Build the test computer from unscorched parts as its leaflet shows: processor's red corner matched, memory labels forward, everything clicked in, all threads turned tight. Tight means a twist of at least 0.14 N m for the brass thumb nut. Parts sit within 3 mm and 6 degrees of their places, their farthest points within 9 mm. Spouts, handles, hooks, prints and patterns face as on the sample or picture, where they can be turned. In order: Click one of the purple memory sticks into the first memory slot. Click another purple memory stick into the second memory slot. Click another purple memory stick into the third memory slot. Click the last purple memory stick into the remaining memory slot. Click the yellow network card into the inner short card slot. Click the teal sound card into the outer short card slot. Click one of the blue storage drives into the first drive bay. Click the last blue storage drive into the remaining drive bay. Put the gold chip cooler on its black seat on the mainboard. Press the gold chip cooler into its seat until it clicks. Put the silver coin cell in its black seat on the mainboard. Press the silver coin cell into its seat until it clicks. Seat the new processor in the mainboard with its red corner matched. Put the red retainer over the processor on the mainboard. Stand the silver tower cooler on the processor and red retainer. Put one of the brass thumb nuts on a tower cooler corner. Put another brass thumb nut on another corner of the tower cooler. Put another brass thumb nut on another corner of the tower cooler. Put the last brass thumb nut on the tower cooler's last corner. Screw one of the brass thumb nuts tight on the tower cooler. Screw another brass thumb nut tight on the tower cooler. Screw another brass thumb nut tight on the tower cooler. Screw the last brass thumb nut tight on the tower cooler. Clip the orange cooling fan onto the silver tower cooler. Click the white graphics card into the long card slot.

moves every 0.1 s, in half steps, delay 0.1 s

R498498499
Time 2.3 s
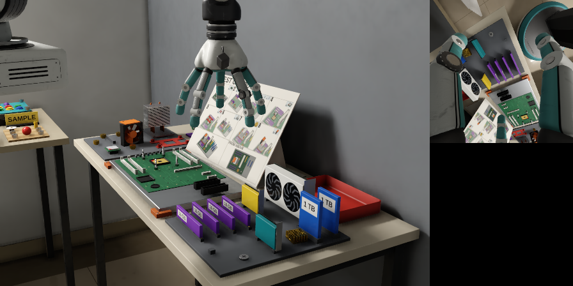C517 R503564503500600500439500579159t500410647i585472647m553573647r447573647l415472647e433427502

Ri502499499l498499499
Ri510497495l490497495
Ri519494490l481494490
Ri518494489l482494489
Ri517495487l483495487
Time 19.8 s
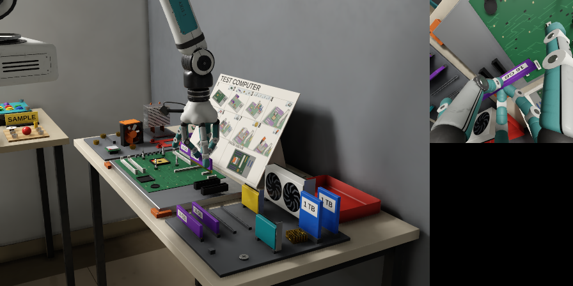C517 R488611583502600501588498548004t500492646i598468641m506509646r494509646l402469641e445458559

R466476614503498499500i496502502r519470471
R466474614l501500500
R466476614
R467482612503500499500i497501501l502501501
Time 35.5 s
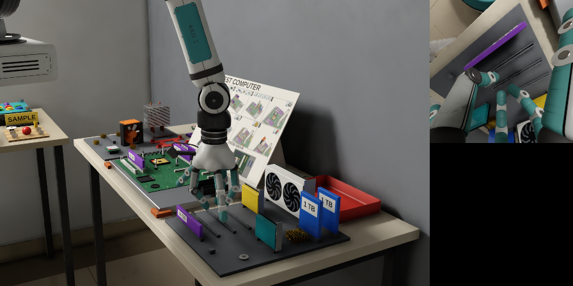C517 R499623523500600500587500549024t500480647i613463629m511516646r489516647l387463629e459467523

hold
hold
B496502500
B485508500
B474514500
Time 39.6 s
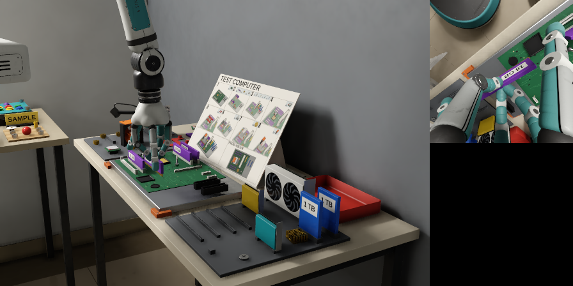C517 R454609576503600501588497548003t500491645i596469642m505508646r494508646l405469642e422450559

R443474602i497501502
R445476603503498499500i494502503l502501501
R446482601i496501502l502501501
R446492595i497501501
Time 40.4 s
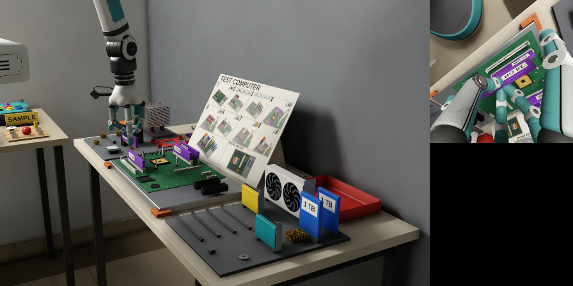C517 R433610617504600502587496548003t500491645i590471645m505508646r494508646l411471645e407456582

R496550505
R498534499
R501518498502500501500
hold
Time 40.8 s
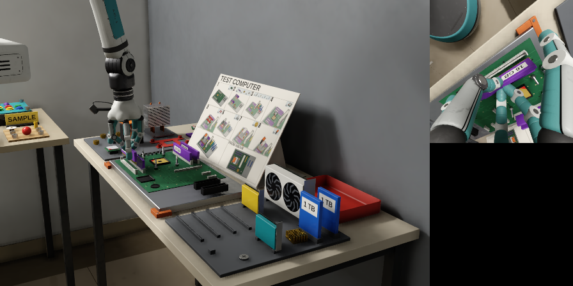C517 R432620619504600502587495548003t500491645i590471645m505508646r494508646l411471645e408462585

hold
hold
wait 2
R501496496
R502496494
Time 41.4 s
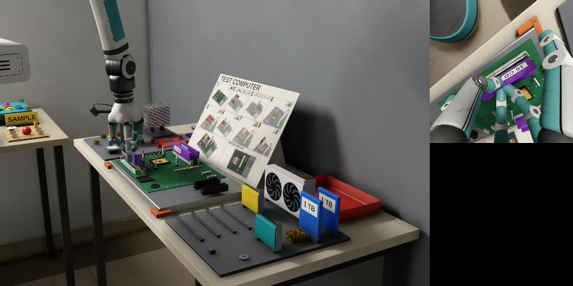C517 R432621618504600503587495548003t500491645i590471645m505508646r494508646l411471645e409463585

hold
R499498497
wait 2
R497504497502500501500
R496508494504498500500t500534469i499500501m481471470r520470470
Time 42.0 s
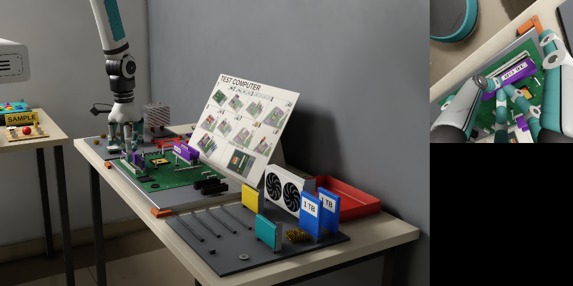C517 R432621618504600503587495548003t500491645i590471645m505508646r494508646l411471645e409463585

R498514495
R499516497
R499518497
R499520497
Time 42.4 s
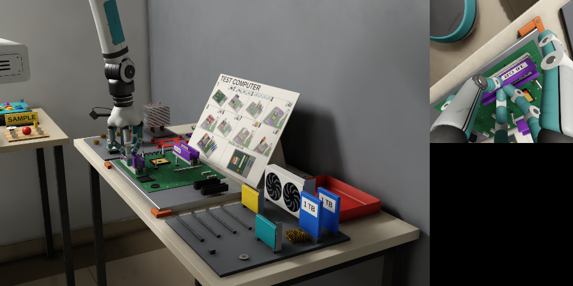C517 R432624618504600504587494549003t500491645i589471645m505508646r494508646l411471645e410466586

R497522497
R495526496
R495528496t500535467m481473471r521471470
R494534493499500502500
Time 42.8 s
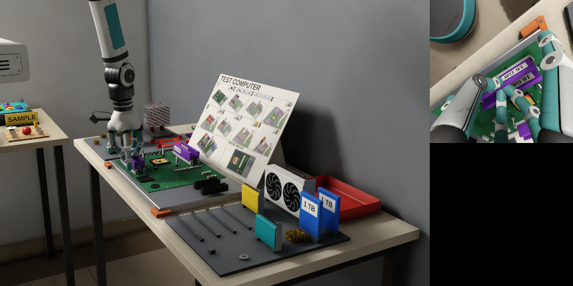C517 R431626618504600505587494549003t500491645i589471646m505508646r494508646l411471645e410468587

R496534494
hold
hold
R499516497t500519486m489484488r511484487
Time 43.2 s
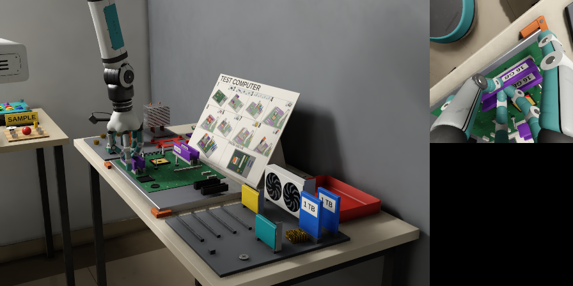C517 R431627618505600505587493549003t500492644i589471646m505509645r495508646l411471645e410468587

R501498498t500500501m500499500r500499500
R503482497t500499500m501500500r500499500
R511468489r500500499
R542462465t500501498m499500499
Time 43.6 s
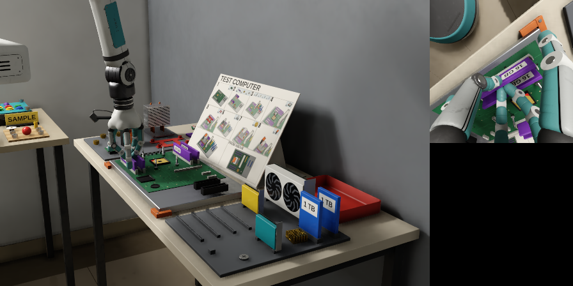C517 R432623617503600504587495549007t500489645i589471646m507509646r493509647l411471645e410465585

R573468438t500499499i503499499m500502499r499502499l497499499
R594474425499500502500t500493501i513496492m503505500r496506500l488496493
R600476421497500501500t500489502i513496492m505508501r494508501l485495491
R600476419i513496491m505507501r495507501l486495490
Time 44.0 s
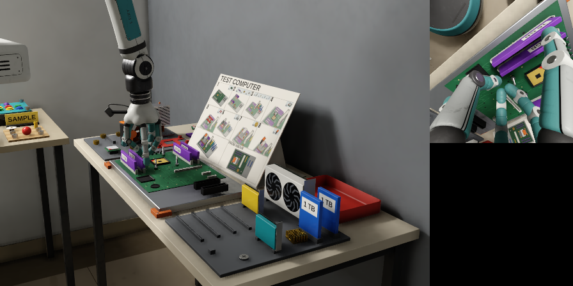C517 R451617602503600504587496549018t500484645i599468640m510513646r490514646l401468640e421461573

R598476418497500501500t500494501i512496491l489496491
R598476418i510497492l492497493
R600478419498502499500
R600478419498502499500l497499498
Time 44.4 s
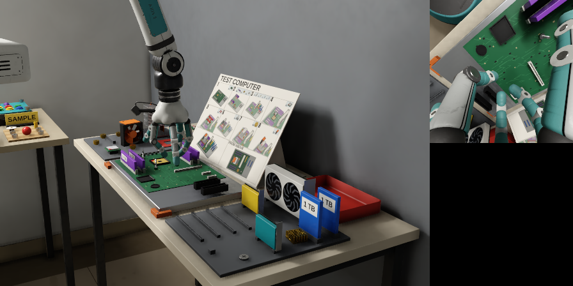C517 R474612584502600503587497548028t500478646i611464631m513518646r487518647l390464631e431460558

R598476420497500501500i502499498l498499499
R598476420
R600476421498500499500
R600476421
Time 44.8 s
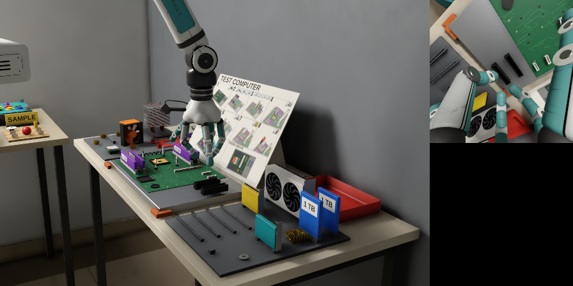C517 R496607567501600502587498549029t500478646i612463629m513518646r487518647l388463630e438462546

R598480420497502501500
R594490423
R588508429498500499500l499500499
R566542446
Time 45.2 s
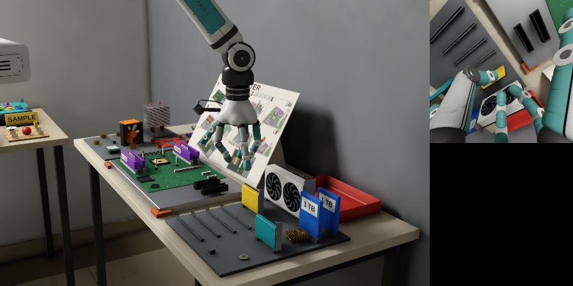C517 R517606550500600501588500548029t500478646i612463629m513518646r487518647l388463630e446472535

R541570467498500499500
R517566485
R503544497
R497520501
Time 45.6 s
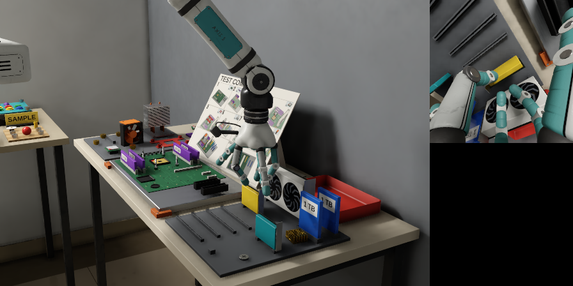C517 R523619545499600500588500548029t500478646i612463629m513518646r487518647l389464631e450486533

hold
hold
hold
hold
R497498501
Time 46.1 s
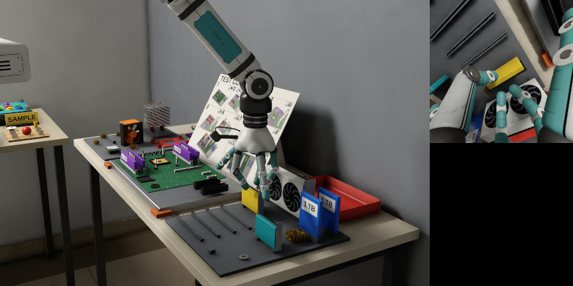C517 R523620545500600500588500548029t500478646i612463629m513518646r487518647l389464631e450486534

R497498503
hold
hold
hold
R499508497t500503500m499498500r502497500
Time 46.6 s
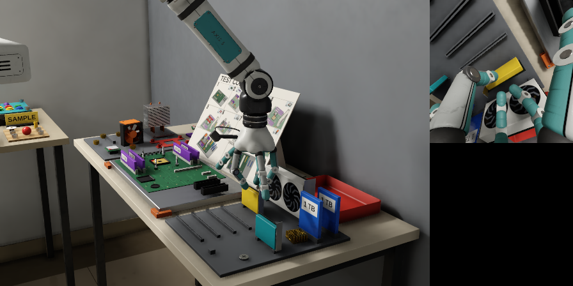C517 R523620546500600500588500548029t500478646i612463629m513518646r487518647l389464631e450486534

R499516497t500505500m498497500r503495500
R498520499t500505500m498497500
R498516499t500505500m497496500r504495499
R498508499499500497500t500505500r504495499
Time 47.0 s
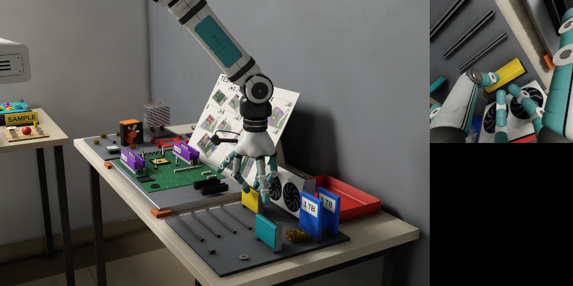C517 R523623545500600500588500548021t500482647i612463629m511516646r489514647l389464631e451489534

R498498499t500505500m497496500
R497484501500500500500t500501500m497496500r500499500
R496470505500496500500t500499499m497496500r500500499
R485454522500482500500t500509495i499500501m496495496r505493496l499500499
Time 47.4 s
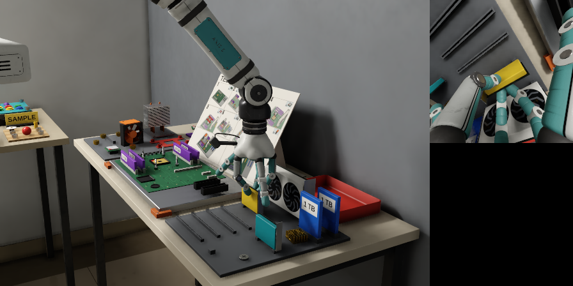C517 R523622545500600500587500548014t500485647i612463629m508512647r492512647l389464631e450487534

R473446543501466503500t500525484i496502504m489485487r513482487l501500501
R458450569501446503500t500536471i494502505m483476476r519474476l504501503
R446460589501430503500t500537467i494502505m482473473r520471471l506502505
R443464596501424503500i494502505r519471472l506502505
